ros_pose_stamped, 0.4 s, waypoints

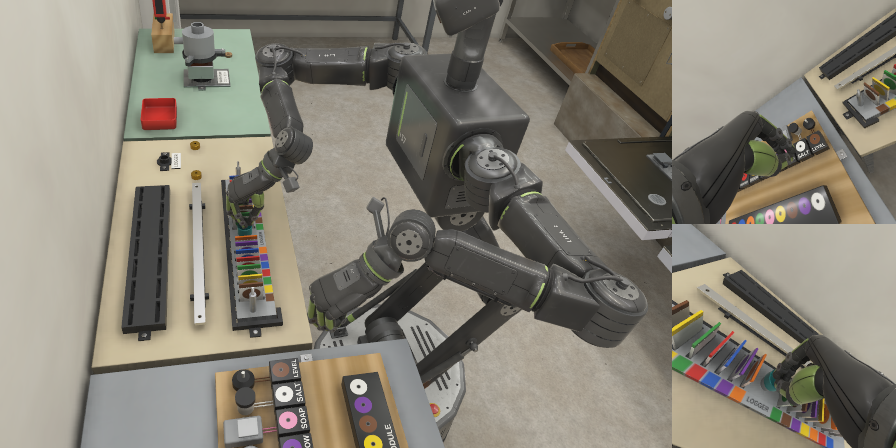R 457 -40 81, 1 1 -100, 100 -8 1, 0, tips 15 38 123, 23 49 125, 6 49 124, -10 40 64, -22 39 58. L 380 364 207, 1 0 -100, -100 0 -1, 0, tips 15 -42 124, 24 -50 125, 6 -50 125, -10 -42 60, -22 -40 55. Base. Camera 594 897 947, -26 -69 -67, -96 28 9
right_pose: {position: {x: 0.4575, y: -0.0398, z: 0.0813}, orientation: {x: 0.734, y: 0.679, z: 0.008, w: 0.003}}
right_gripper: {position: 0.0000}
right_thumb: {thumb_x: 0.0146, thumb_y: 0.0383, thumb_z: 0.1234}
right_index: {index_x: 0.0231, index_y: 0.0491, index_z: 0.1248}
right_middle: {middle_x: 0.0063, middle_y: 0.0492, middle_z: 0.1237}
right_ring: {ring_x: -0.0101, ring_y: 0.0405, ring_z: 0.0642}
right_little: {little_x: -0.0217, little_y: 0.0394, little_z: 0.0579}
left_pose: {position: {x: 0.3801, y: 0.3637, z: 0.2067}, orientation: {x: -0.707, y: 0.708, z: -0.004, w: 0.002}}
left_gripper: {position: 0.0000}
left_thumb: {thumb_x: 0.0149, thumb_y: -0.0419, thumb_z: 0.1241}
left_index: {index_x: 0.0242, index_y: -0.0500, index_z: 0.1253}
left_middle: {middle_x: 0.0058, middle_y: -0.0499, middle_z: 0.1250}
left_ring: {ring_x: -0.0098, ring_y: -0.0415, ring_z: 0.0604}
left_little: {little_x: -0.0216, little_y: -0.0403, little_z: 0.0547}
base: {forward: 0.0000, left: 0.0000, turn_left: 0.000}

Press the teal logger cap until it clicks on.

right_pose: {position: {x: 0.4554, y: -0.0422, z: 0.0672}, orientation: {x: 0.735, y: 0.678, z: 0.001, w: 0.002}}
right_thumb: {thumb_x: 0.0160, thumb_y: 0.0508, thumb_z: 0.1200}
right_index: {index_x: 0.0221, index_y: 0.0444, index_z: 0.1230}
right_middle: {middle_x: 0.0054, middle_y: 0.0457, middle_z: 0.1220}
right_ring: {ring_x: -0.0101, ring_y: 0.0405, ring_z: 0.0617}
right_little: {little_x: -0.0207, little_y: 0.0394, little_z: 0.0565}
left_pose: {position: {x: 0.3805, y: 0.3635, z: 0.2066}, orientation: {x: -0.707, y: 0.708, z: -0.004, w: 0.002}}
left_thumb: {thumb_x: 0.0149, thumb_y: -0.0437, thumb_z: 0.1228}
left_index: {index_x: 0.0232, index_y: -0.0490, index_z: 0.1252}
left_middle: {middle_x: 0.0056, middle_y: -0.0488, middle_z: 0.1245}
left_ring: {ring_x: -0.0098, ring_y: -0.0416, ring_z: 0.0604}
left_little: {little_x: -0.0213, little_y: -0.0403, little_z: 0.0548}
